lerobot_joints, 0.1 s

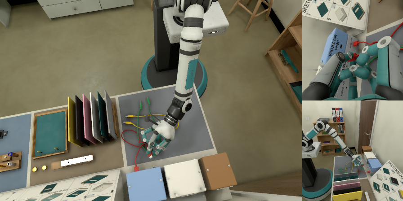R joints 18 44 102 -135 41 -5, 725 -333 84, 63 -69 -36, 2 48 -88, 7, tips 0 -10 148, 26 -8 108, 6 10 147, -6 11 148, 20 7 93. Torso joints 554. Base. Camera 859 -324 927, -40 4 -91, 19 98 -4
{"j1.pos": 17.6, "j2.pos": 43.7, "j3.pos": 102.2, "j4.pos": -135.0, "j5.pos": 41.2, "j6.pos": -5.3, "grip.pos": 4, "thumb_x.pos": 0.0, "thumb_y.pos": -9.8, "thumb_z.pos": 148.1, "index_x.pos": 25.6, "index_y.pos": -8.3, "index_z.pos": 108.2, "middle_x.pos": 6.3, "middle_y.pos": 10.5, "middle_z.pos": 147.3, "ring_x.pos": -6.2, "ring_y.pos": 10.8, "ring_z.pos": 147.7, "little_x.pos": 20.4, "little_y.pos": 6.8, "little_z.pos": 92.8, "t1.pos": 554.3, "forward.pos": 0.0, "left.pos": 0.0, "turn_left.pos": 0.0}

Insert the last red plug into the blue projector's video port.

{"j1.pos": 16.3, "j2.pos": 47.4, "j3.pos": 99.0, "j4.pos": -130.7, "j5.pos": 49.2, "j6.pos": -13.4, "grip.pos": 0, "thumb_x.pos": 0.0, "thumb_y.pos": 9.0, "thumb_z.pos": 136.7, "index_x.pos": 25.8, "index_y.pos": -8.2, "index_z.pos": 108.6, "middle_x.pos": -1.5, "middle_y.pos": -2.7, "middle_z.pos": 139.0, "ring_x.pos": 0.7, "ring_y.pos": -1.6, "ring_z.pos": 139.7, "little_x.pos": 20.3, "little_y.pos": 6.4, "little_z.pos": 92.6, "t1.pos": 554.3, "forward.pos": 0.0, "left.pos": 0.0, "turn_left.pos": 0.0}
